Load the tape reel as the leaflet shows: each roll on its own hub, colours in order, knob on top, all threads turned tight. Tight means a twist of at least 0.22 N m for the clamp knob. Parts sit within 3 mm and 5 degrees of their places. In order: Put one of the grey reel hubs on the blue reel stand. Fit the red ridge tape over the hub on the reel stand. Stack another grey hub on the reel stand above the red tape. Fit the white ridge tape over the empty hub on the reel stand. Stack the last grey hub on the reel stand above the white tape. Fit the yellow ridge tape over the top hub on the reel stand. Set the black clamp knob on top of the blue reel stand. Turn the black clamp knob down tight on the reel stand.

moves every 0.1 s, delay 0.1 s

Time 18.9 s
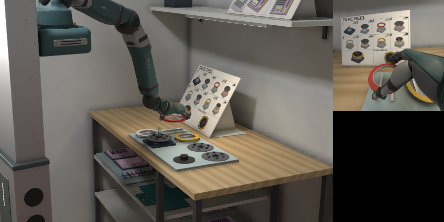C514 R508647807495568573599491515096t516486622i521614620m504601625e461536737

R482491458500503500500
R481498454500503500500
R480500453500503500500
R481501455500503500500
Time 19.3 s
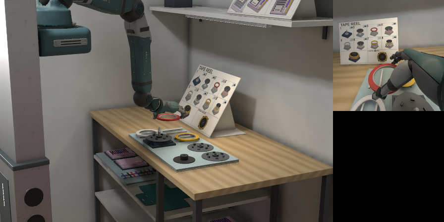C514 R501642789498568573599491511096t516486622i521614620m504601625e466524737

R482504457500503500500
R485510464501503500500
R489516473501503500500
R493520484
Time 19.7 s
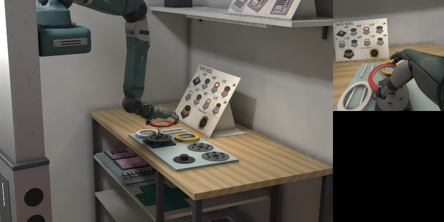C514 R494645772502568574599491506096t516486622i521614620m504601625e469525735

R496521492
R498518496
R500513499
R501507500
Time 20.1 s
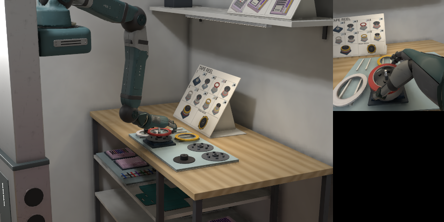C514 R492654769503568574599491505096t516486622i521614620m504601625e468535732

hold
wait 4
R499500499
hold
R499502500500499499500
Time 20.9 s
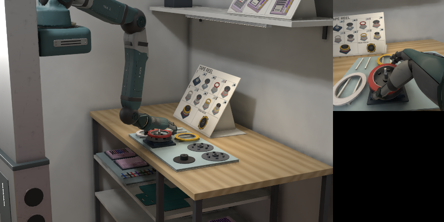C514 R492654769503568574599491505096t516486622i521614620m504601625e468536732

R499504500
R499505500500500500500
R500505500
R500505500
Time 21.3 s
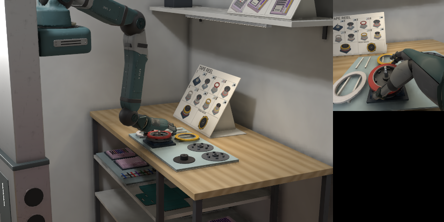C514 R492656769503568574599490505096t516486622i521614620m504601625e467537732

R500505500
hold
hold
hold
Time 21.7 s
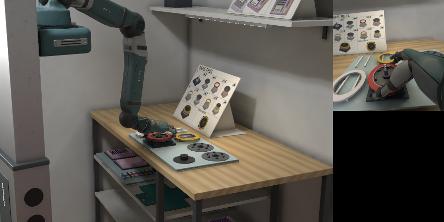C514 R492657769503568574599490505096t516486622i521614620m504601625e467539731

Rt499502500m500495500
R500498500t499500500m500499500
R500493500t500498499i500502499m500502500
R500488500t500496498i500505497m500504500
R500481500t499494496i500505496m500513496
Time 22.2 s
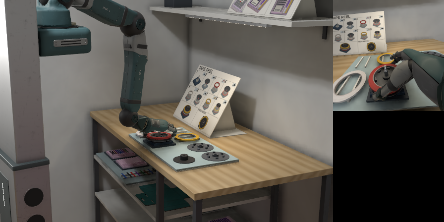C514 R492656769503568574599490505096t516483621i521615619m503602625e467538731

R500476500t499495497i500501499m500514495
R500474500t499498499i500497502m501510496
R500476500t502500500i500497502m501503498
R500485501
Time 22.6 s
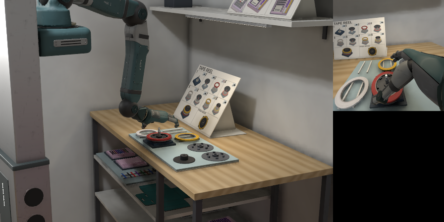C514 R492644769503568573599490505096t515479618i521615619m504616620e469526734

R500495501t500500499
Rt499500500
hold
Rt501500500
Rt500501500i499499501m500493502
Rt500503502i497496503m500465499
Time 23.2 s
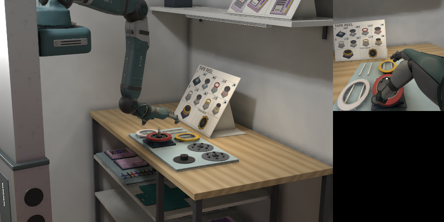C514 R492643769503568574599490505096t516479618i521615619m504615620e470525734

Rt499506504i495493504m500442482
Rt499508505i495492504m501440462
Rt500507504m502462460
Rt500504502
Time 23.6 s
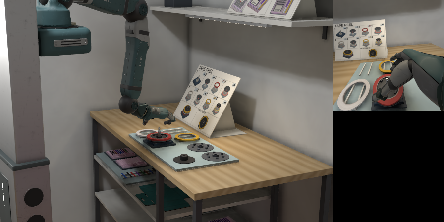C514 R492643769503568574599490505085t515484621i517609622m504559604e469525734

hold
Rm501499494
R501500499t500505501i500494502
R508500497499501500500t500513501i500488502
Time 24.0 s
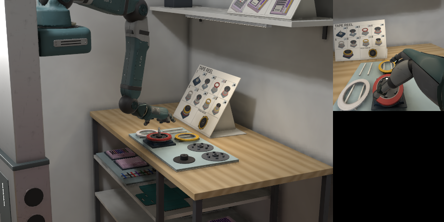C514 R492643769503568574599490505072t515488623i515606624m506544577e470525734

R516499495498503500500
R523499493497504501500t500511498i500488497
R527500491495504501500t500510493i500490492
R531500490494504501500t500513486i500487485
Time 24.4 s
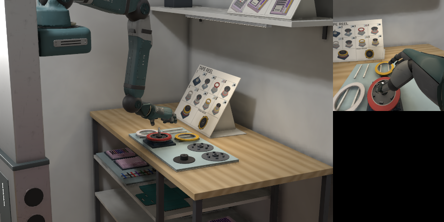C514 R499643767505570571600491501049t515503623i515590624m507543575e474523730

R535499489493504502500t501511485i501489485
R537498488492504503500t501511488i501490489
R538499487491503503500t501512494i501490496
R539499487492503503500i501493499
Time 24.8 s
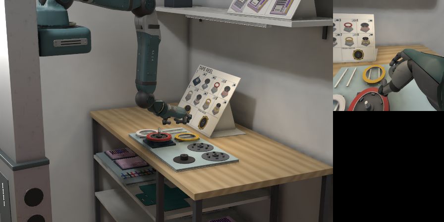C514 R512643763507576564600494497029t516516609i516577609m507543575e478519726

R538501487492503503500t500504499
R535507489493502503500i500497500
R530514490494502503500
R521521492495501502500t500501500i500498500
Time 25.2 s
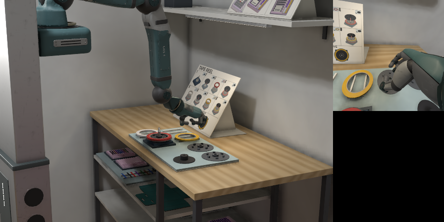C514 R529646757505584554600498494017t517524606i517569608m507543575e483518718

R513524494496500502500t500499500m500500499
R507524496t501503499i501496498m500500498
R503522498t500501500i500499500m500500499
R501519499t500503499i500497499m500500499
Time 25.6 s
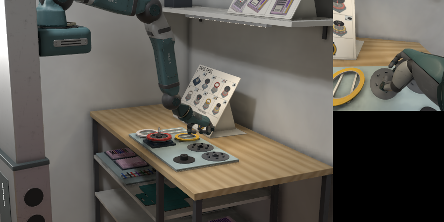C514 R534656756503587550600500493015t517525606i518566607m507543574e482528716

R501515499t500501501i499502501m500500501
R500511499i500502501
R500508499
R500504500
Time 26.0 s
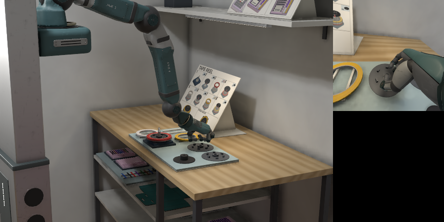C514 R534662755503587550600500493014t517527607i517567608m507543574e481534715

R500502499
hold
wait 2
R500501500
R500503500
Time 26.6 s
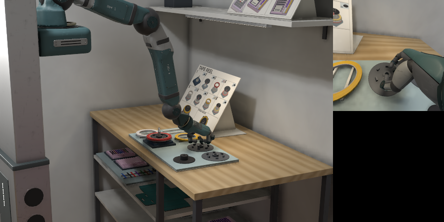C514 R534663755503586550600500493014t517527607i517568608m507543574e481535715

R500505500
R500505500
R500506500
R500506500
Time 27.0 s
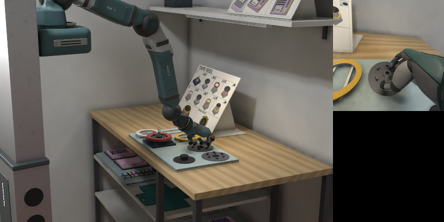C514 R534665755503586550600500493014t517527607i517568608m507543574e480537715

R500504500
hold
hold
Rt500505500i500495500
hold
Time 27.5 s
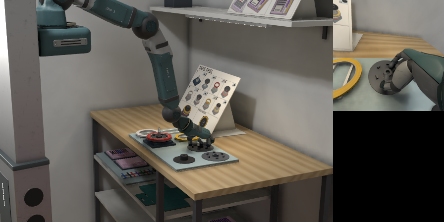C514 R534666755503586550600500493014t517527606i517568608m507543574e480538715

R500501499i500495500
Rt499500500i500499500
Rt500502498i501496498m500500499
Rt500506497i501492496m500500497
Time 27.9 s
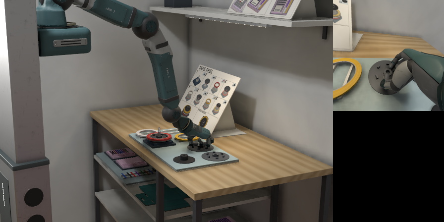C514 R534666755503586550600500493010t518529607i517565609m507543574e480538714

Rt501509496i502490495
Rt500506498i501493497m500500497
Rt500505498i501494498m500500497
Rt500503498i501496498m500500497
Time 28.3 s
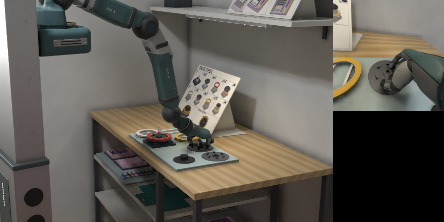C514 R534666755503586550600500493010t518529606i518564608m507543571e480538714

Rt500504498i501495498m500500497
Rt500503498i501496498m500500497
Rm500500497
R500496500m500500497
R500489500m500500497
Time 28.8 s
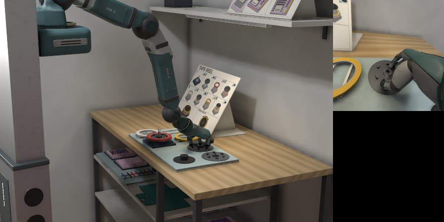C514 R534666755503587550600500493010t518529606i518564608m507544566e480538714

R500480500
R500472500
R497465502500499500500t499504498i500495498m500501499
R491461504500498500500
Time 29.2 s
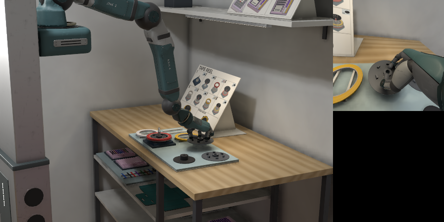C514 R534654755503586550600500493010t518529606i518564608m507544564e483525716

R480466507500496500500
R466477512500494500500i501494497
R457489516500493500500t500506497i501493496
R454496517500492501500t500507497i501492496
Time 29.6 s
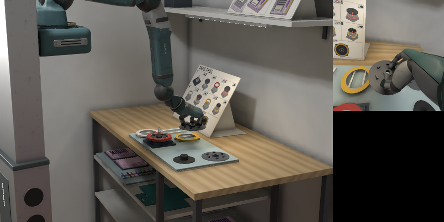C514 R523644758501587550600499499010t518529606i518564608m507545563e482514720

R454500517500492501500t501508496i502491496
R455501516500491500500t500507497i501492497
R459501515500492500500t500506497i501493497m500501499
R465501514500493500500t500503498i501496498
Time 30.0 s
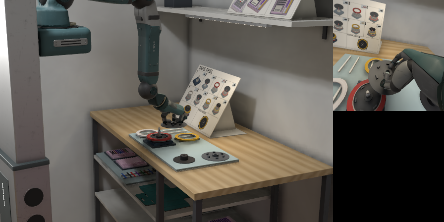C514 R504644765495587549599500512010t518529607i518564608m507545563e476512728

R470502512500494500500
R475505509500495500500
R482507507500497501500
R490509504500498501500
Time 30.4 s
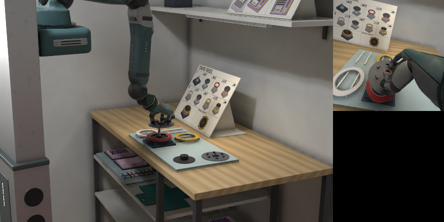C514 R493645769490587549598500520011t518529607i518564608m507546562e471513734

R496508502
hold
hold
hold
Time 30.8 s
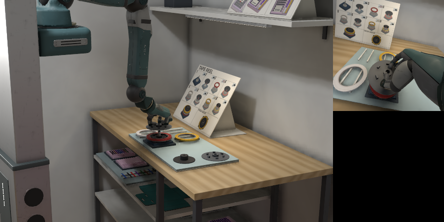C514 R491648770489587549598500521011t518529606i518564608m507546562e470515735

hold
R501500501501501500500
R501501501501501501500
R501503500
R501505500
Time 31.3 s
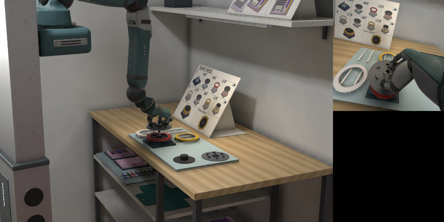C514 R491648770489586549598501520011t518529606i518564608m507546562e469516735

R500506500
R500505500
R500505500
R500505499
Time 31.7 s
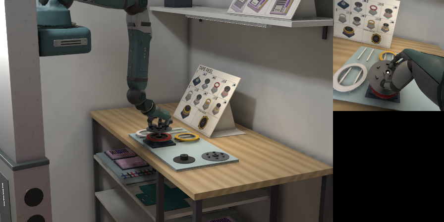C514 R491650770489586549598501520011t518529606i518564608m507546562e469518735

R500506499
R501505500
R500505500
R500506500
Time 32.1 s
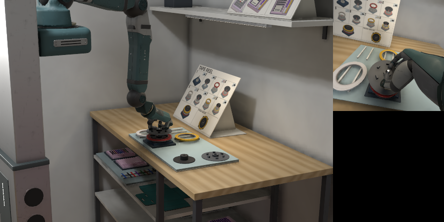C514 R491653770489586549598501520011t518529606i518564608m507546562e469520735

R500506500
R500505500
R500505500
R500506500
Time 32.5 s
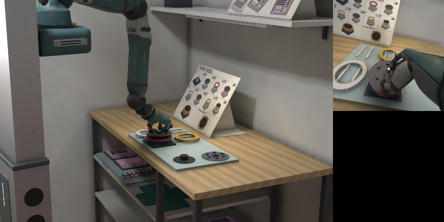C514 R491655770489586549598501520011t518529606i518564608m507546562e469523735

R500506500t500504498i500495498
R500505500
Rt500503498i500496498
hold
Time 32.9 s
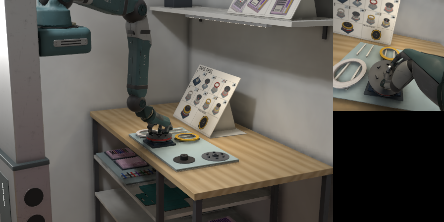C514 R491657770489586550598501520011t518529606i518564608m507546562e469525735

hold
R501500500t500501499i500498499
R501498500t499500500i500500501
R500494500t500498500i500502500
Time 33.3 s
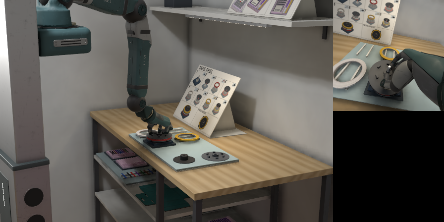C514 R491657770489586549598501520011t518529606i518565608m507546562e469525735

R500488500t499495501i499504500
R500481500t500496500m500500501
R500476500i500503500m500499505
R500474500t500499500m500499506
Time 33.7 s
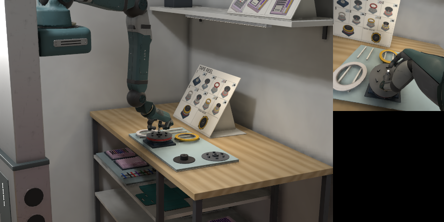C514 R491650770489586549598501520017t517525606i517568608m507545564e469517735

R500477500m500500506
R500486500m499500506
Rm499499505
Rm500499504
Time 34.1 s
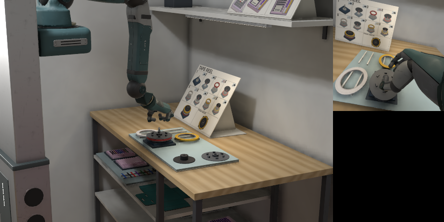C514 R491643770489586549598501520017t517525607i517569608m506545571e470511735

Rm500499503
hold
Rt500496505i499508504m500501506
Rt500480514i499527508m499512524
Rt500460512i501542506m498546540
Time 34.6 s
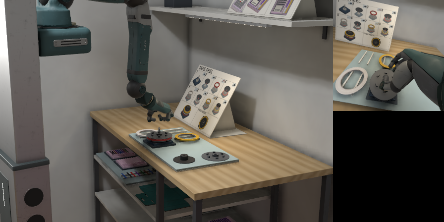C514 R491643770489586549598501520021t517522609i517573610m506544577e470511736

Rt497449499i504549496m498577530
Rt497458488i503532493m499576509
Rt497476487i503520492m500548493
Rt500491492
